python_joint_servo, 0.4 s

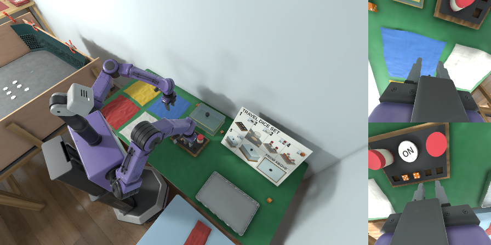R joints 148 -5 13 108 8 -47 14, 476 -150 99, 0 0 -100, 27 -96 0, 29. L joints 116 33 61 94 -41 -91 8, 525 137 135, -1 0 -100, -95 -32 1, 40. Torso joints 679. Base. Camera 197 -581 1146, 28 46 -84, 82 -57 -4
right.servo_j([2.587, -0.080, 0.225, 1.884, 0.132, -0.815, 0.236])
right.gripper.move(0.029)
left.servo_j([2.024, 0.570, 1.073, 1.634, -0.715, -1.587, 0.147])
left.gripper.move(0.040)
torso.move(0.679)
base.move(0.000, 0.000, 0.000)

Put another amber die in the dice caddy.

right.servo_j([2.651, 0.097, 0.061, 1.923, 0.056, -0.858, 0.089])
right.gripper.move(0.032)
left.servo_j([2.024, 0.569, 1.073, 1.634, -0.715, -1.588, 0.148])
